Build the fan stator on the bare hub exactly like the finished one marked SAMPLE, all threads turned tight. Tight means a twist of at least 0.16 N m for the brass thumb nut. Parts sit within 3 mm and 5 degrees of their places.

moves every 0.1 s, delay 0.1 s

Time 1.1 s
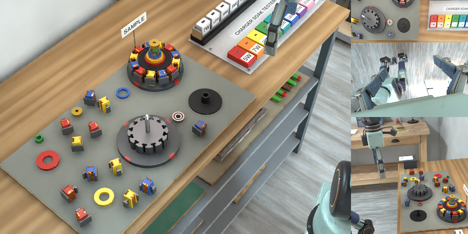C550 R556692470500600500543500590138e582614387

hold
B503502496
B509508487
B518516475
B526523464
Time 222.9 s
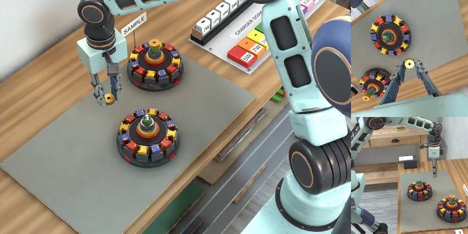C550 R459737464500600500422500438028e538639447

R536496482499483499500
R535500483500483499500
R533500484500485499500
R524500488499489500500
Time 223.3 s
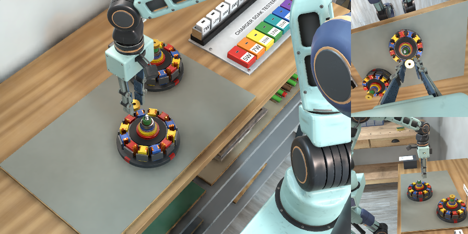C550 R475735457500600500439500420028e552629441

R516502492499492500500
R508504496
R503506498
hold
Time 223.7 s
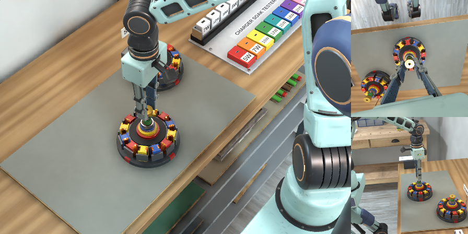C550 R481736454500600499447499415028e558626437

hold
hold
R500500501
hold
R500500500
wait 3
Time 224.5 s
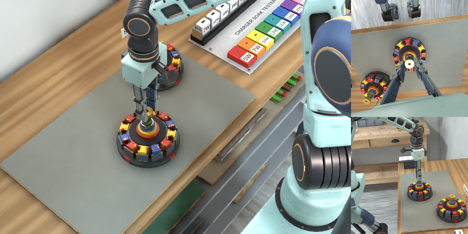C550 R481737454500600499447499415028e557626438

R499501500500499500500
R499502500
R499503500
R500504500
R500504500
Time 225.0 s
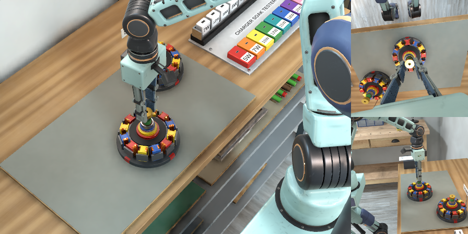C550 R481738454500600499448499415028e557627438

R500504500
R500504500
R500503500
R500500500
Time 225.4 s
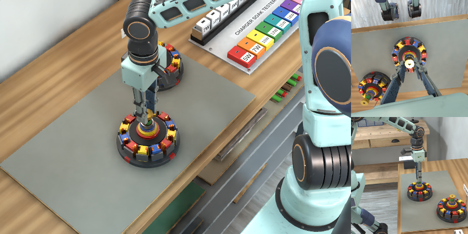C550 R481739454500600499448500415027e556627439

hold
hold
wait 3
R500500500501507500500
R500500500501517499500
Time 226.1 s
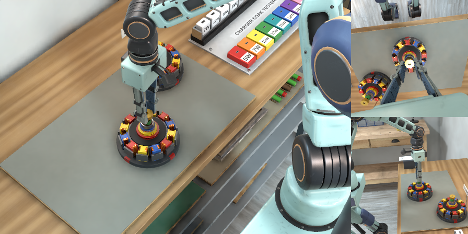C550 R481739454500600499447500415027e556627439

R500500500501533499500
R500500499501548500500
R500500499501555500500
R500500499501558500500
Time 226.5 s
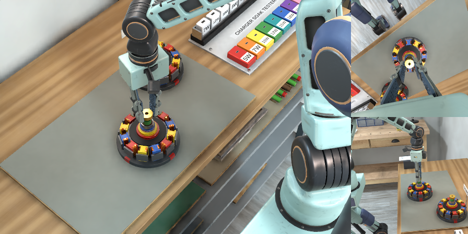C550 R481739454500600500410500457027e554625434

R500500499500559500500
R500500499500560500500
R500500499500559500500
R500501499500558500500
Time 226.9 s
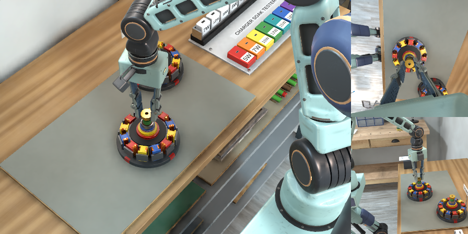C550 R481739454500600500410500543027e550622427

R500501499500558500500
R501501500500559500500
R501501500500560500500
R501501500500559500500
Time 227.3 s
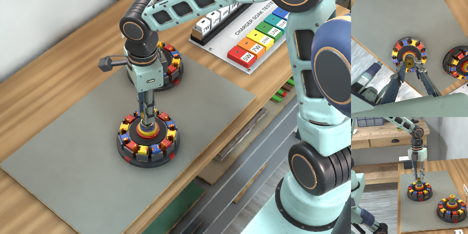C550 R481739454501600500475500597027e547621422

R501501500500559500500
R501501500501558500500
R501501500501559500500
R501501500501560501500
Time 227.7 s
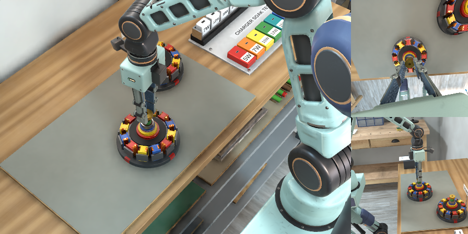C550 R481739454501600500559499581027e544620419

R501501500501559500500e498499496
R500501501501558500500
R501501501500558500500
R501501501500558500500
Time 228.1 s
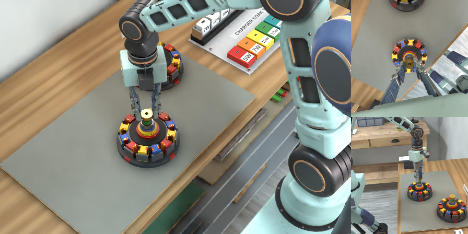C550 R481739454501600501600499506027e543620416

R501501501501558501500
R501501501501559501500
R501501501500560501500
R501501501500559501500
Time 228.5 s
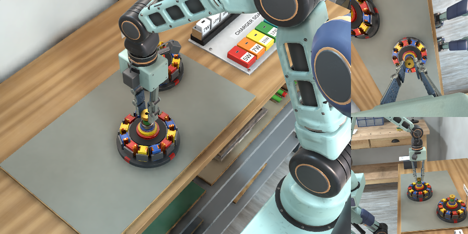C550 R481739454501600501568500427027e541620413

R501502501501559501500
R502502501501559500500
R502502500500558500500
R502502500500554500500
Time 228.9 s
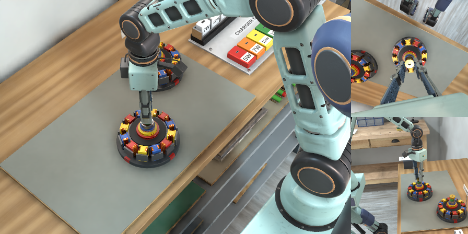C550 R481739454500600500487500401027e539620411

R503503500500539500500e490501486
R503503500500525500500e483503478
R502502500501512499500e486503482
hold
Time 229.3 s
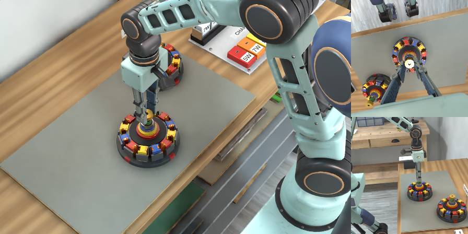C550 R481739454499600501439500420027e535620404

R503502500500500499500
hold
R500500500500500500500
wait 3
R500500500500499500514
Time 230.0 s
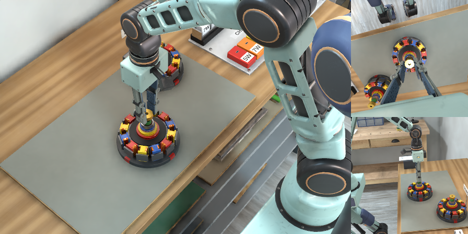C550 R481739454499600501438500422027e534620403

hold
R500500500500500500500
hold
hold
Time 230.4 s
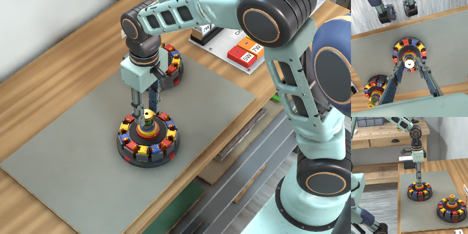C550 R481739454499600501438500422041e534620403

R501501500500495499500
R502502500500488499500
R501502501500475500500
R500500501500458500500
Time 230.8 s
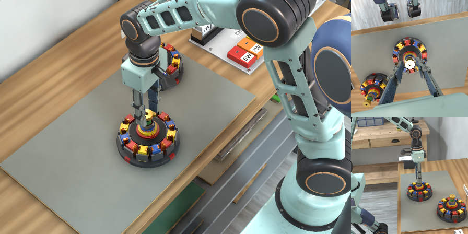C550 R481740454500600501449501414041e534621403

R500500500500448499500
R499500500500443499500
R499500500500442500500
R499499501500443500500
